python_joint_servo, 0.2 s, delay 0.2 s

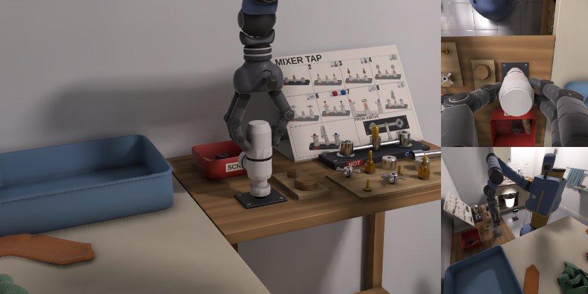R joints 126 15 -115 86 -78 35 90, 819 -15 145, 0 0 -100, 39 92 0, 48, tips 0 -34 176, 15 36 178, -15 35 178. Torso joints 444. Base. Camera -66 778 513, 75 -58 -31, -62 -78 -5
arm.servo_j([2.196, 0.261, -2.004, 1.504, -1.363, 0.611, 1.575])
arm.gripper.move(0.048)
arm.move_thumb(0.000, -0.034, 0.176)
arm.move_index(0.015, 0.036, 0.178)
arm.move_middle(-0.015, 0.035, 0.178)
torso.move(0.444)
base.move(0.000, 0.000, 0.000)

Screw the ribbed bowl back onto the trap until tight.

arm.servo_j([2.245, 0.245, -2.079, 1.532, -1.278, 0.654, 1.894])
arm.gripper.move(0.032)
arm.move_thumb(0.000, -0.014, 0.170)
arm.move_index(0.015, 0.017, 0.173)
arm.move_middle(-0.015, 0.018, 0.173)
